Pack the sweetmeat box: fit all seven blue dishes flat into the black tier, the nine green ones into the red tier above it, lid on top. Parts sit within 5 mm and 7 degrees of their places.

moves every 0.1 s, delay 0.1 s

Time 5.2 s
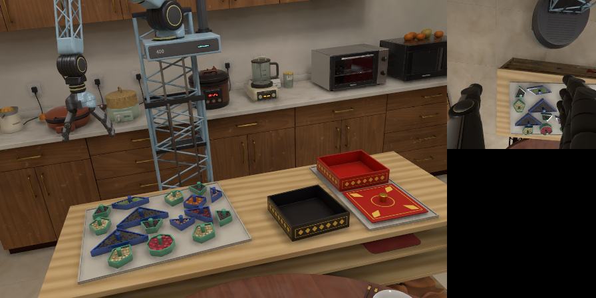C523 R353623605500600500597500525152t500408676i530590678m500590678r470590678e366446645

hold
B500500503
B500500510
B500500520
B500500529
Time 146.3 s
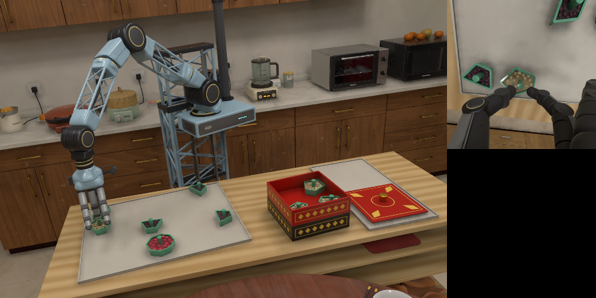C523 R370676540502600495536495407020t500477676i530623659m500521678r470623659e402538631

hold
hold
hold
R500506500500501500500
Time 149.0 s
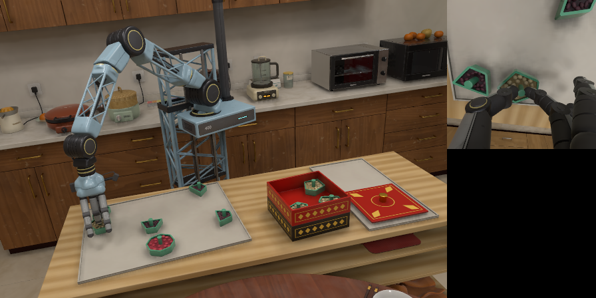C523 R370679540502600495535494406009t500483675i530606671m500514678r470606671e402539630

R509454500500499500500
R519451500500497500500i500496502r500496502
R531455500500496500500
R542464500500495500500i500495502r500495502e521476513
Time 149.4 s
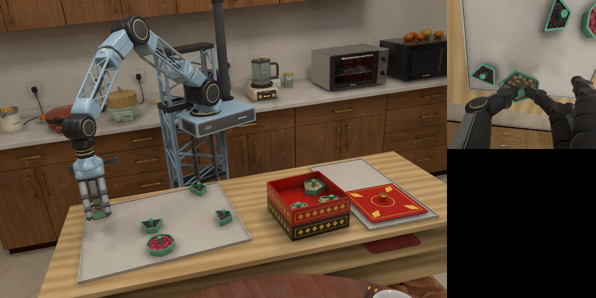C523 R374663541502600494537494407008t500483675i530603673m500514678r470603673e407530635

R548474500501494499500
R552482501501494499500i500496502r500496502
R555488500501494500500i500496502r500496502
R557494500500493500500
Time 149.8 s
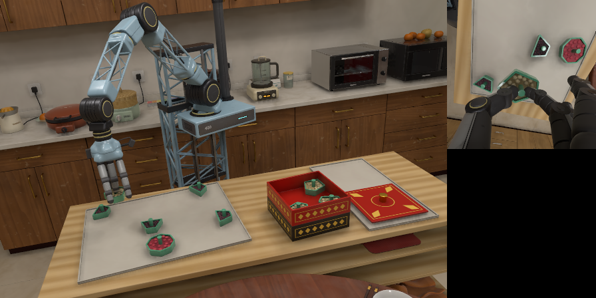C523 R394651541502600494544494410008t500483675i530598675m500514678r470598675e417521640

R556498500500493499500
R556499501501493499500
R557499501501493500500
R557499500500494500500
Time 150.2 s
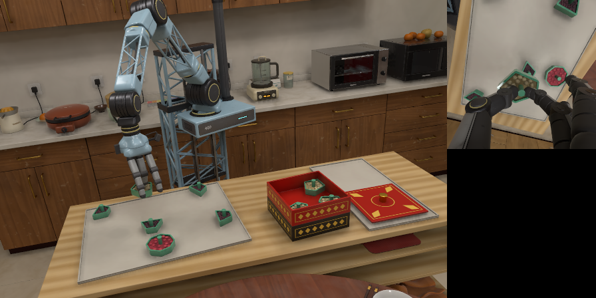C523 R418649542503600495553494415008t500483675i530595676m500514678r470595676e427516641

R556500500500494499500
R556500500500493499500e515497497
R556500500500493500500
R557499501500493500500
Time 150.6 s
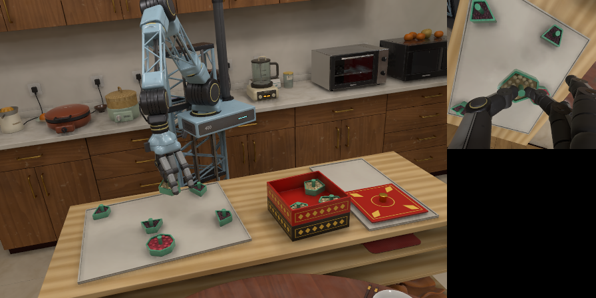C523 R443649543503600495561494421008t500483675i530595676m500514678r470595676e436513641

R557499501500493499500
R556500501500493499500
R556500500500493499500
R557500500500493500500
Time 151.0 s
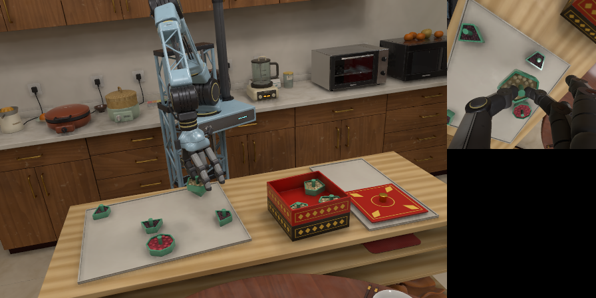C523 R467649544504600496569494428008t500483675i530595676m500514678r470595676e445512639

R557500500500493500500
R557500501500494500500e518504490
R556500501500494499500
R556499501500493499500
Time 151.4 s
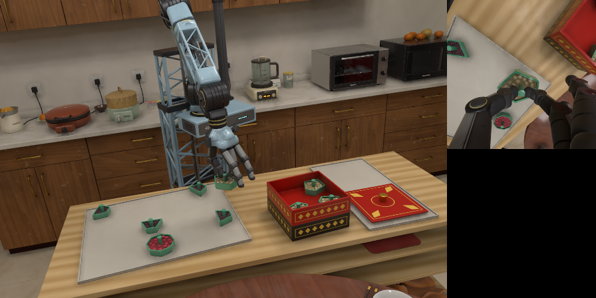C523 R492650545504600496576495435008t500483675i530595676m500514678r470595676e454513635

R557499500500493499500
R557500500500493500500
R555500500500493500500
R553500501500494500500
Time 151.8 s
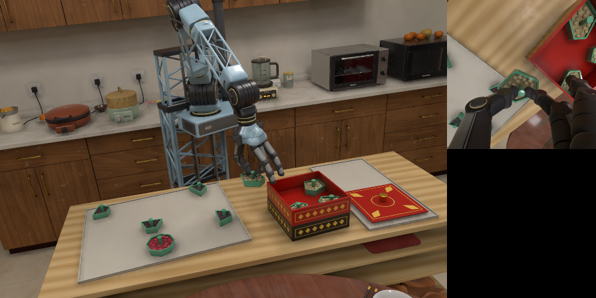C523 R516650546504600497582495443008t500483675i530595676m500514678r470595676e464516630

R549502501500494499500
R538505500500495499500
R525507500499497500500
R512505500
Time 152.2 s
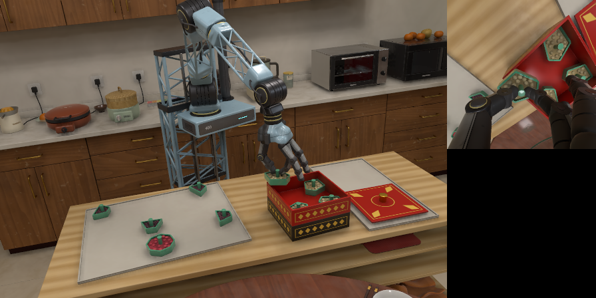C523 R537651547505600498587495451008t500483675i530595676m500514678r470595676e473520626

hold
R500499500500500499500
hold
R500500500
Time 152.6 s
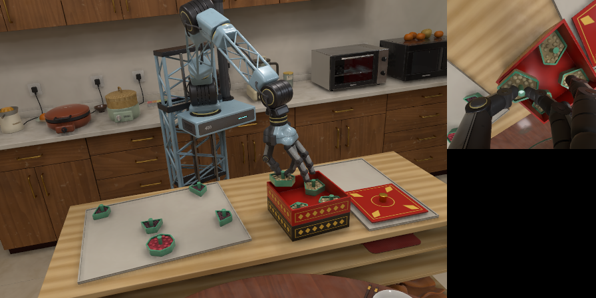C523 R540652547505600497587494452008t500483675i530595676m500514678r470595676e475521625

R498506500500500499500
R497512499
R498516499500500499500e496508491
R499518500
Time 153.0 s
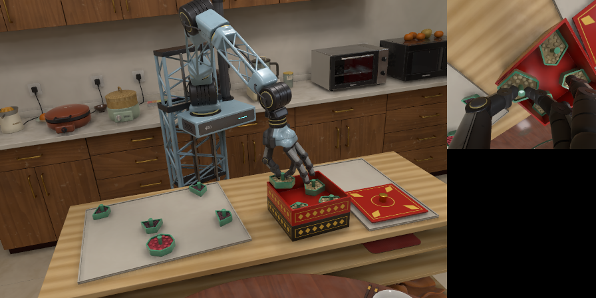C523 R540655547506600497587493452008t500483675i530595676m500514678r470595676e475522624

R499517500
R501514501
R500512501
R500511500
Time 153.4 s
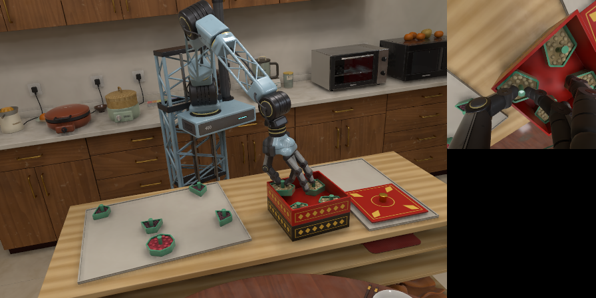C523 R540662547506600498587493452008t500483675i530595676m500514678r470595676e475525620

R500511500
R500511500
hold
R500501500
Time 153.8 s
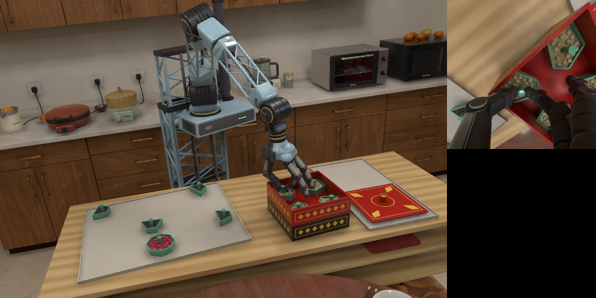C523 R540668547506600497587493452008t500483675i530595676m500514678r470595676e476527618

hold
R500500500
Rt500506498m500491496
Rt500502499m500497499
R500499500t500499500m500501500
R500497500
R500494500t500499500m500501500
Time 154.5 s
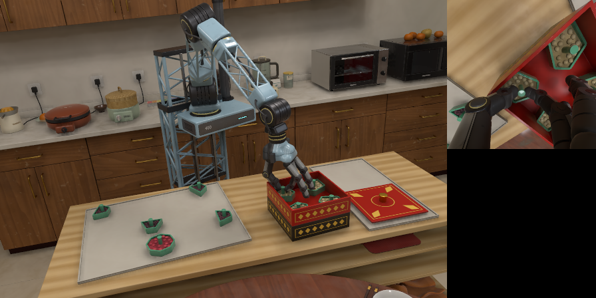C523 R540668547506600497587493452010t500482675i530595676m500515678r470595676e476528618

R500486500t500499500
R498479502t500497500m500503500
R487477509502502499500t500497500i500505497m500504500r500505497
R474480517503505498500i500517491r500517491
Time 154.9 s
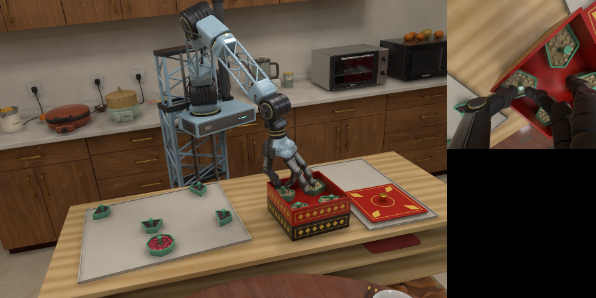C523 R539662547507600497587493452013t500480675i530595676m500517678r470595676e475525621

R462487523503508498500t500498500i500523486r500520489
R457493527504509497500m500501500r500518488
R455496529504509497500t500499501i500513490r500511491
R454498529504509497500i500509493r500505496
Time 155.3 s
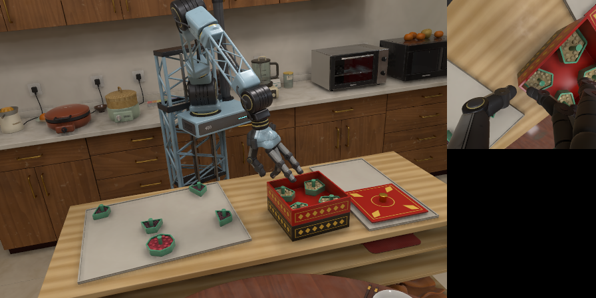C523 R525656556510600500582492443019t500478675i530615665m500520678r470615665e465516630

R454499530504509497500e470486523
R454500530504509496500i500503497r500505496e470488523
R453501529504509496500i500501499r500505496
R455501529504509496500r500505495
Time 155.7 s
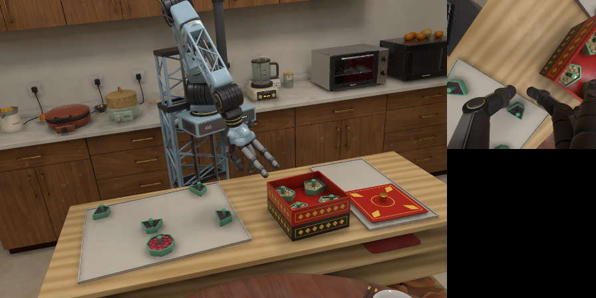C523 R504656568515599503573491432020t500477676i530624658m500521678r470619662e453509641

R455501529504509496500
R454502529503509496500r500505496
R454505529503508496500r500503497
R455509529503508496500
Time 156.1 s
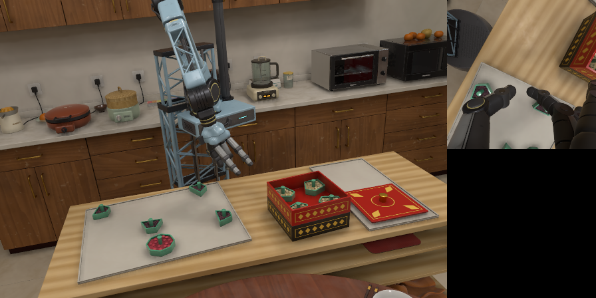C523 R484656580522597505562490422020t500477676i530625657m500521678r470620661e443505652

R457515528503509497500r500505496
R460521527503508497500r500503497
R467529521502506497500
R474534515502505498500r500505496
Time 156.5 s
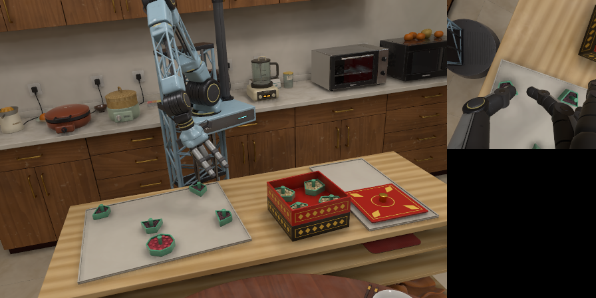C523 R466662592528596505551490415020t500477676i530625657m500521678r470621660e433505658

R485531509501503499500r500503497
R494524505
R499513502r500505496
R500504500r500505496
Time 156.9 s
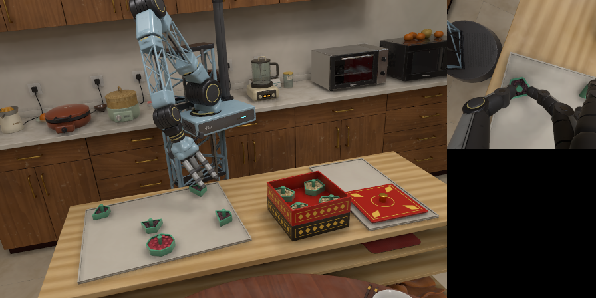C523 R458675596531595505547490412020t500477676i530625657m500521678r470620661e423511651

R500500500
hold
R500501500
R499506500
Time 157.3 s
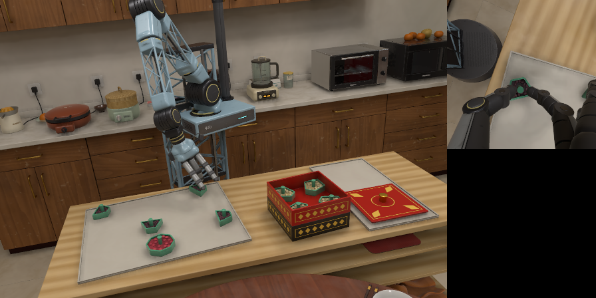C523 R458676596530595505547490412020t500477676i530625657m500521678r470624658e423512651

R499512500
R499514500
R500513500
R501508500
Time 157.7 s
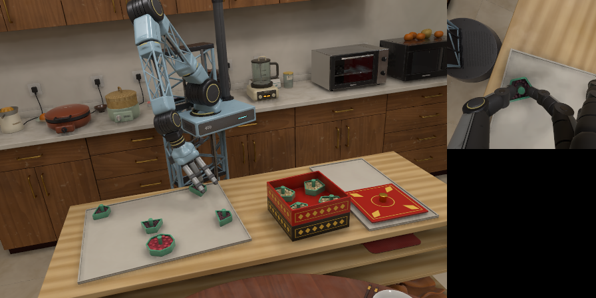C523 R458681596530595506547490412020t500477676i530625657m500521678r470624657e421514647

hold
Rt500499500
R500501500500501500500t500501500m500498500
Rt500505500m500495500
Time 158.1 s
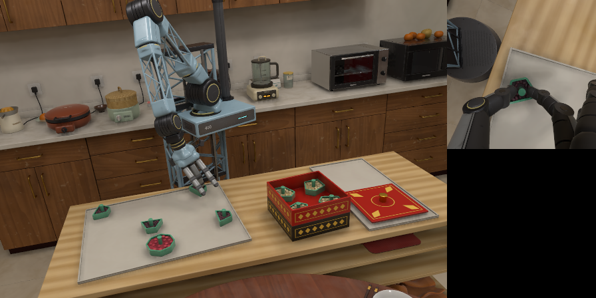C523 R458682596530595506547490412019t500478676i530625657m500521678r470624657e421515646

R500501500500500500500t500504500
Rt500504500m500495500
Rt500504500m500500499
Rt500504501m500501500
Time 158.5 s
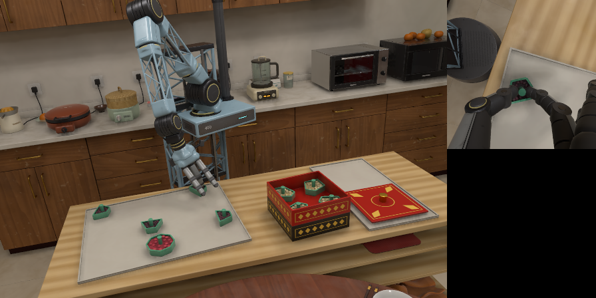C523 R458682596530595506546491412012t500482675i530625657m500517678r470624657e421515645

Rt500499500m500497499
Rt500501499i500496503m500491498r500497502
Ri500493506r500494505
Rt500502499i500493506r500493506
Ri500492506m500494498r500492506
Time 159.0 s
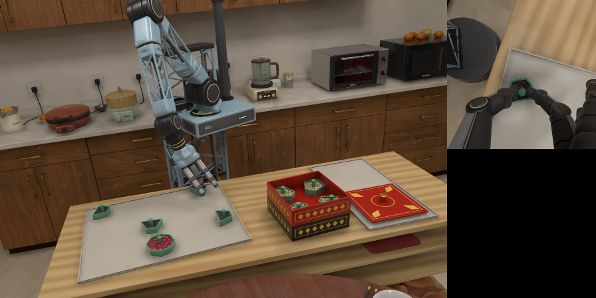C523 R458682596530595506546491412010t500483675i530620661m500516678r470621660e421515645

Ri500492506r500492506
Rr500493505
R500498501i500494504r500493504
R500489501
